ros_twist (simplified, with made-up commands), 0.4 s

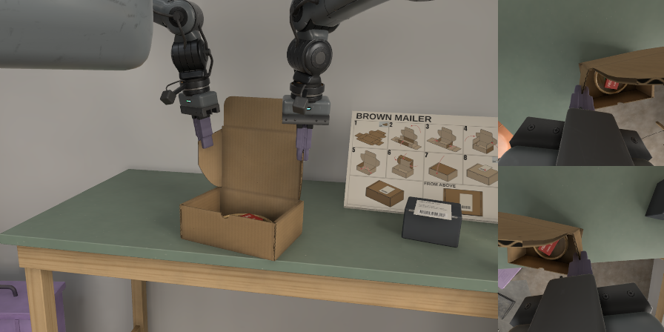R 570 -26 207, 17 11 -98, 55 -84 0, 2. L 525 219 207, 20 -4 -98, -20 -98 0, 2. Base. Camera -185 -451 376, 78 59 -23, 61 -79 2

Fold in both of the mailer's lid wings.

right_twist: {linear: {x: -0.019, y: 0.040, z: -0.001}, angular: {x: -0.01, y: -0.02, z: -0.86}}
right_gripper: {position: 0.000}
left_twist: {linear: {x: -0.003, y: -0.045, z: 0.000}, angular: {x: 0.01, y: -0.02, z: 0.86}}
left_gripper: {position: 0.000}
cmd_vel: {linear: {x: 0.000, y: 0.000}, angular: {z: 0.000}}
